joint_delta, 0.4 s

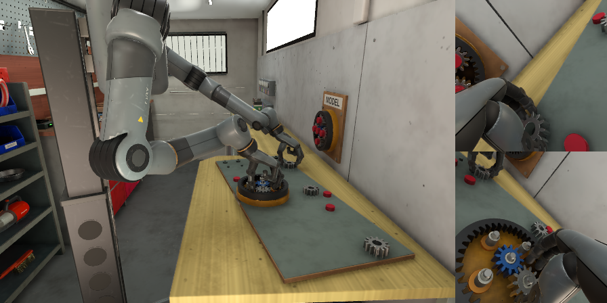R joints -20 22 -37 118 -23 -65 53, 401 -159 918, -1 -1 -100, 99 -17 -1, 50, tips 17 13 124, 27 79 124, 6 81 125, -13 41 61. L joints 55 29 -84 62 57 -24 21, 660 56 887, 0 0 -100, -78 62 0, 40, tips 17 -18 123, 26 -74 124, 6 -75 124, -13 -40 62. Torso joints 842. Base. Camera -19 -846 1278, 38 88 -29, 92 -40 -2

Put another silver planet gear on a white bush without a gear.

R511505507522522479477530t500483499i501515500m500515500r500499505 L500536517568462467539485t501486498i499507499m500506498r500500497 B500500500
